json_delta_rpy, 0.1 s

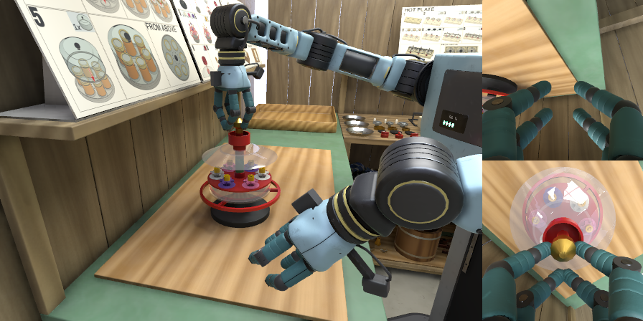R 590 -204 256, 0 0 -100, -41 91 0, 21, tips 19 -18 129, 19 19 131, -19 5 130, -19 -4 130. L 609 151 146, 43 -52 -74, 77 64 0, 24, tips 18 20 131, 19 -20 131, -19 -20 131, -19 21 131. Base. Camera 731 470 427, -22 -91 -36, -97 23 -1

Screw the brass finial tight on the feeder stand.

{"right": {"position": {"x": 0.0, "y": -1.3, "z": 0.0}, "rotation": {"roll": 0.1, "pitch": 0.0, "yaw": -4.8}, "grip": 0.05}}
